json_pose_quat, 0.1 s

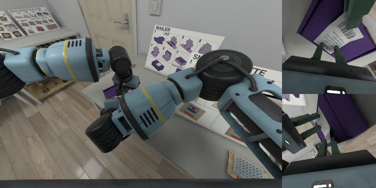R 478 106 88, 83 8 -56, -55 -6 -83, 14. L 555 56 81, 17 -8 -98, 34 94 -2, 36. Base. Camera 217 0 450, 67 0 -74, 0 -100 0
{"right": {"position": [0.478, 0.106, 0.088], "rotation": [0.347, -0.654, 0.591, -0.319], "gripper": 0.014}, "left": {"position": [0.555, 0.056, 0.081], "rotation": [0.089, 0.173, 0.981, -0.023], "gripper": 0.036}, "base": [0.000, 0.000, 0.000]}

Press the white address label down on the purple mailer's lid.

{"right": {"position": [0.476, 0.106, 0.092]}, "left": {"position": [0.555, 0.056, 0.074], "rotation": [0.088, 0.173, 0.981, -0.020]}}
